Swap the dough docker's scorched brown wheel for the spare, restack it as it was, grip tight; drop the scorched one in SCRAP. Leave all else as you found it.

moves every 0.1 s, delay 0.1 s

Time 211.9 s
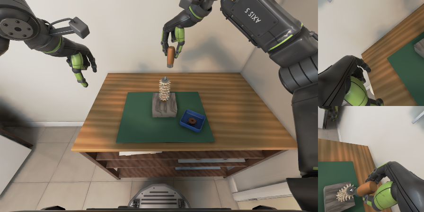C549 R511551362499600500426499567019t515528624i524565626m506560624r490543556l478542551e585536306 L438559337500600500501500400047t515496623i515411624m506456574r490459566l478461560e378539275 E500549

L503499499
hold
R502499498
hold
hold
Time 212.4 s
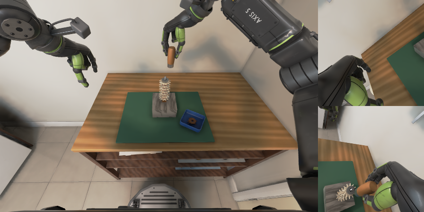C549 R512551361499600500426499567019t515528624i524565626m506560624r490543556l478542551e585536306 L438559337500600500501500400047t515496623i515411624m506456574r490459566l478461560e378539276 E500549

R497503501500501500500
R494508503500503499500
R493511504500504499500
R494510504500503500500
R497505501500502500500
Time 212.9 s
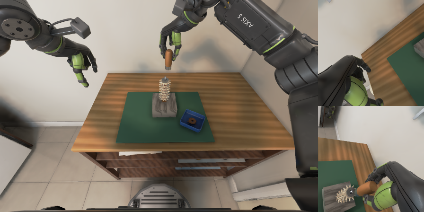C549 R509555363500600500429500570019t515528624i524565626m506560624r490543556l478542551e584537307 L438559337500600500501500400047t515496623i515411624m506456574r490459566l478461560e378539276 E500549

R500501499 L501498499
hold
hold
R500503499
R499507499
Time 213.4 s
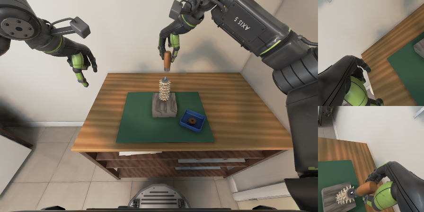C549 R508556363500600500430500571019t515528624i524565626m506560624r490543556l478542551e583537307 L438558337500600500501500400047t515496623i515411624m506456574r490459566l478461560e378539276 E500549

R498511499
R498513499
R499512498
R500508498
R501503499
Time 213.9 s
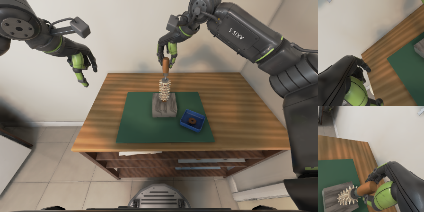C549 R507563363500600500430500571019t515528624i524565626m506560624r490543556l478542551e584540307 L438559337500600500501500400047t515496623i515411624m506456574r490459566l478461560e378539276 E500549

hold
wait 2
R501500499
R501502499t503523493i497483494
R501504499
R501504498
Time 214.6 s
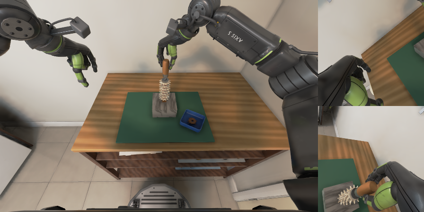C549 R507564363500600500430500571019t515528624i524565626m506560624r490543556l478542551e584541307 L438559337500600500501500400047t515496623i515411624m506456574r490459566l478461560e378539276 E500549

R501504498
R501504499
R501504499
R501503499
R501499499
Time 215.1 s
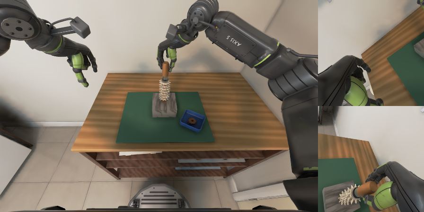C549 R507567363500600500430500571019t515528624i524565626m506560624r490543556l478542551e585543307 L438558337500600500501500400047t515496623i515411624m506456574r490459566l478461560e378539276 E500549

hold
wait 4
R500499498t503518495i498486496
R500500497t501507499i499495499m500499500
R500500497500501500500t500499500i500501500m500501500
R501501498500506500500
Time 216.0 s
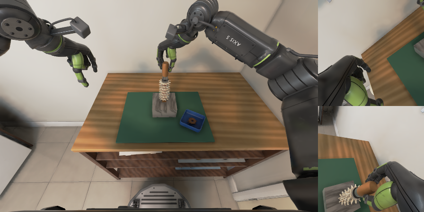C549 R507567363500600500430500571020t515527625i524565626m506560624r490543556l478542551e584543307 L438559337500600500501500400047t515496623i515411624m506456574r490459566l478461560e378539276 E500549

R501501499499523500500
R501500499499541500500
R500499498500550500500
R499498498501554500500t501502500i500499500
R500498499501556500500m500499500
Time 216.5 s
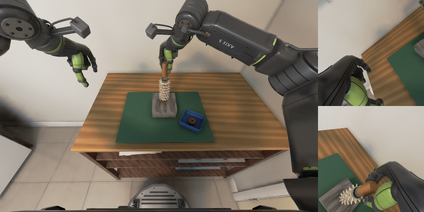C549 R507567363500600499475501597023t514526625i524566626m506562624r490543556l478542551e581538308 L438558337500600500501500400047t515496623i515411624m506456574r490459566l478461560e378539276 E500549

R500498500500556499500e453480506
R500499499500555499500t501503499e449469500
R500499499500556499500t502504499e444464494
R501497499500555500500m500498499e442476493
R501497499501553500500t503502499i500502499m500501499
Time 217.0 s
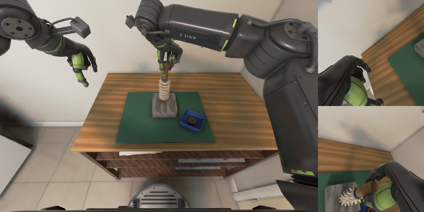C549 R507568363500600499571500571023t514525625i524566626m506562625r490543556l478542551e557524309 L438559337500600500501500400047t515496623i515411624m506456574r490459566l478461560e378539276 E500549

R501497499501536500500t503497500i499507500m500509500r500499502l500499501e458501496
R501498499500513500500t503497499m500511500r500498506l501498505
R503497499499486500500i500504500m500509501r500498504l501499504
R502498499500462500500t499498500m500503501r500497504l501499505e535483497
R502498498500449500500m500499501r500498504l501499504
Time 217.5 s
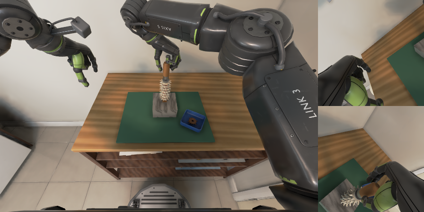C549 R507567363501600500594500535035t517522624i524572626m507573625r490541560l478540554e544521307 L439559337500600500501500400047t515496623i515411624m506456574r490459566l478461560e379538276 E500549

R501499497499446500500t499500501l500499504
R500499498499445501500l500500502
R500499499500445501500r500501501l500500501
R501499499500445500500r500501501
R501499499500445500500t500502500i500499500m500498500r500501502
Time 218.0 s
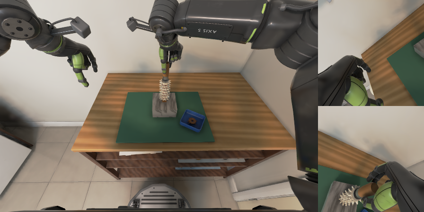C549 R507567363500600499521501598035t515522625i524572625m507572626r490539564l478539559e571518305 L439558337500600500501500400047t515496623i515411624m506456574r490459566l478461560e378539276 E500549

R501499499500447501500t500506500i500495500m500494500
R501499500500451501500
R501499500500460501500t499505500i500495500m500495500
R501500500500479501500t500503499i499498500m500498499
R501500499500501501500t500509498i499497499m500496498r500500498l500500499
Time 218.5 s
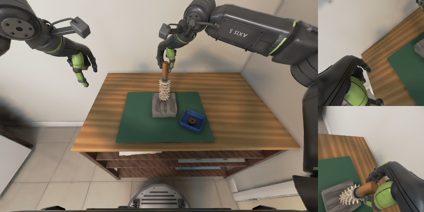C549 R506566363501600500434501575025t516527625i524567626m506566626r490540566l479539559e586529304 L438558337500600500501500400047t515496623i515411624m506456574r490459566l478461560e378539276 E500549

R501499499500524500500t501514496i499494498m500495497r500500497l501500497
R501499498500540500500t501515496m499494498
R500499498500549500500i499493498m499493498r500500497l501501497
R500499499500553500500r500500497
R500499500500555500500t503513496l500500498
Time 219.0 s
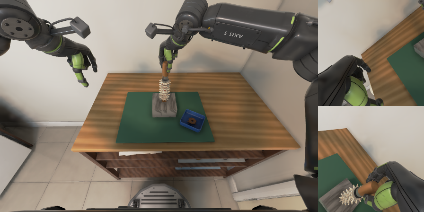C549 R507567363500600499475501597022t514529624i524567625m506565625r490540563l479540556e581523304 L438558337500600500501500400047t515496623i515411624m506456574r490459566l478461560e378539276 E500549

R501499500500556500500r500500497l500500498
R501499500500556500500
R501498499500556500500t503514496r499500497l500501498
R501498499500555500500
R501498500500554500500
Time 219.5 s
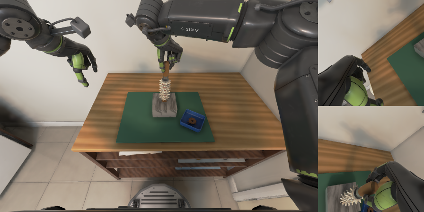C549 R507567363499600500571501571022t514528624i524566625m506564625r490540559l479540553e556517306 L438559338500600500501500400047t515496623i515411624m506456574r490459566l478461560e379539276 E500549

R501498499500538500500m500495498r500501499l500501499
R502498498500516500500
hold
R502498499t504515496r500501499l500500499
hold
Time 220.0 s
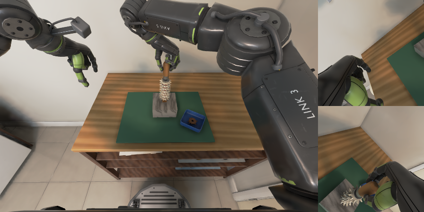C549 R507567363500600500597500524022t514528624i524566625m506564625r490541557l478542552e541521307 L439559337500600500501500400047t515496623i515411624m506456574r490459566l478461560e379538276 E500549

Rt504513497i499495499
R501498499500499500500t502506499i500498500m500498500
R501499499500497500500t500499500i500501500m500501500r500499501l500500501
R502499499500482500500t500497500i500502500m500502500
R502499500500462500500t500496500i500504500m500504500e536484498
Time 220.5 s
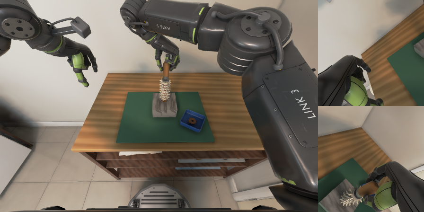C549 R507567363500600500596500529024t514527624i524567625m506565625r490541557l478542551e541521307 L439559337500600500501500400047t515496623i515411624m506456574r490459566l478461560e379539276 E500549

R502499499500450500500t500496500m500504500
R502499497499446500500i500501500
R501499498499445500500
R500499499500445501500m500501500
R500499499500445501500i500501500m500502500r500500502l500500501
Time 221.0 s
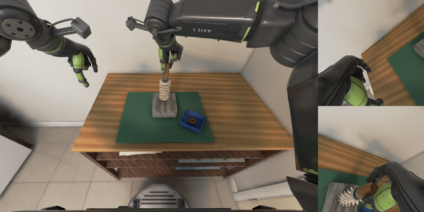C549 R507567363501600499531500595032t514522624i524570625m506570625r490541557l478542552e566516305 L439559337500600500501500400047t515496623i515411624m506456574r490459566l478461560e378539276 E500549

R501499499500445500500t501502500i500499500m501499500r500499506l501498505
R501499499500447500500t501505500i500495500m501495500r500500508l501498508
R501499499500451501500t501505500r500500506l501498506
R501499500500460501500t500505500i500496500m500496500
R501500500500479501500t500502500i500499500m500499500
